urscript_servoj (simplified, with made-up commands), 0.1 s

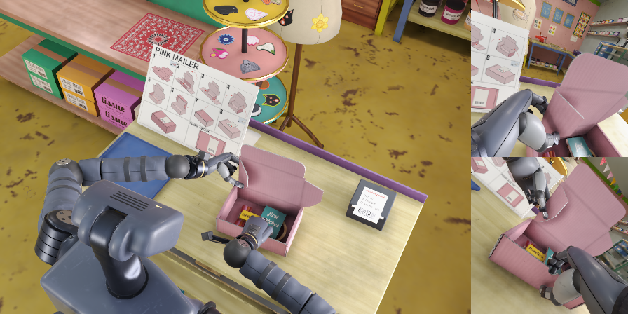R joints 51 30 -82 121 2 -84 77, 484 -28 900, 29 3 -96, 94 17 29, 28, tips 15 26 125, 23 68 126, 6 68 126, -10 39 66, -21 39 60. L joints 50 49 -65 107 33 -32 102, 597 88 981, 20 -80 -57, -97 -22 -3, 29, tips 13 -20 124, 24 -63 125, 6 -65 125, -10 -40 66, -21 -39 60. Torso joints 722. Base. Camera -199 -405 2190, 54 35 -76, 56 -83 1
right: servoj([0.8857, 0.5265, -1.4393, 2.1117, 0.0374, -1.4622, 1.3392])
right: rq_move(182)
right: set_thumb([0.015, 0.026, 0.125])
right: set_index([0.023, 0.068, 0.126])
right: set_middle([0.006, 0.068, 0.126])
right: set_ring([-0.010, 0.039, 0.066])
right: set_little([-0.021, 0.039, 0.060])
left: servoj([0.8772, 0.8521, -1.1373, 1.8641, 0.5685, -0.5632, 1.7762])
left: rq_move(178)
left: set_thumb([0.013, -0.020, 0.124])
left: set_index([0.024, -0.063, 0.125])
left: set_middle([0.006, -0.065, 0.125])
left: set_ring([-0.010, -0.040, 0.066])
left: set_little([-0.021, -0.039, 0.060])
set_torso([0.722])
set_base([0.000, 0.000, 0.0000])

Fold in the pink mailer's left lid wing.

right: servoj([0.8693, 0.5300, -1.4469, 2.0888, 0.0366, -1.4284, 1.3528])
right: rq_move(181)
right: set_middle([0.006, 0.069, 0.126])
right: set_ring([-0.010, 0.039, 0.072])
right: set_little([-0.022, 0.039, 0.059])
left: servoj([0.8924, 0.8318, -1.1486, 1.8458, 0.5677, -0.5678, 1.7816])
left: rq_move(187)
left: set_thumb([0.015, -0.019, 0.125])
left: set_index([0.024, -0.058, 0.125])
left: set_middle([0.006, -0.060, 0.125])
set_torso([0.721])
set_base([0.000, 0.000, -0.0003])
